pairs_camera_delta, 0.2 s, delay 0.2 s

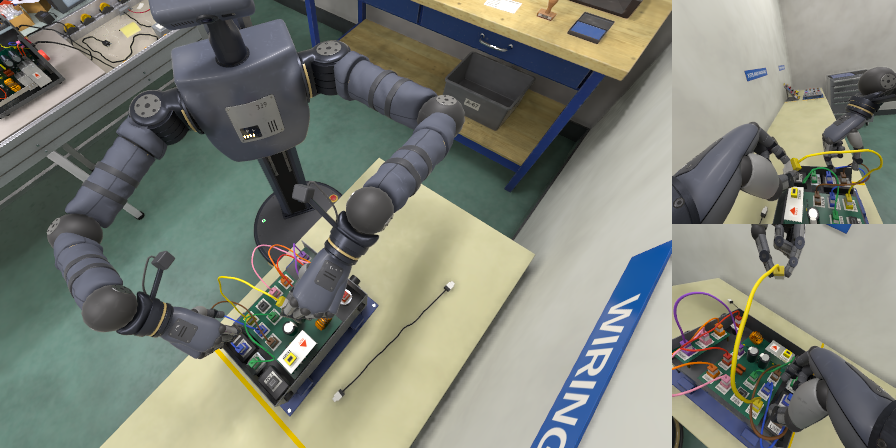R -229 208 658, 20 20 96, 85 45 -27, 23, tips 15 20 125, 15 73 125, 6 44 74, -10 41 65, -21 39 60. L -83 142 543, -49 50 71, 26 -70 67, 4, tips 15 -33 124, 16 -58 125, 7 -45 62, -10 -43 56, -22 -42 51. Base. Camera 862, -8 -43 -90

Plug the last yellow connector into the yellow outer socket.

R: position x=+10 y=-2 z=-72 rotation rx=-11.3 ry=+4.1 rz=-3.5 grip=+1 thumb thumb_x=-1 thumb_y=+0 thumb_z=+0 index index_x=+0 index_y=+0 index_z=+0 middle middle_x=+0 middle_y=+0 middle_z=+0 ring ring_x=+0 ring_y=+0 ring_z=+0 little little_x=+0 little_y=+0 little_z=+0 | L: position x=-33 y=+32 z=+15 rotation rx=+13.1 ry=-6.7 rz=+7.9 grip=-4 thumb thumb_x=+1 thumb_y=-12 thumb_z=-4 index index_x=+2 index_y=+11 index_z=-4 middle middle_x=+0 middle_y=+0 middle_z=+0 ring ring_x=+0 ring_y=+0 ring_z=+0 little little_x=+0 little_y=+0 little_z=+0 | base forward=+0 left=+0 turn_left=+0.0
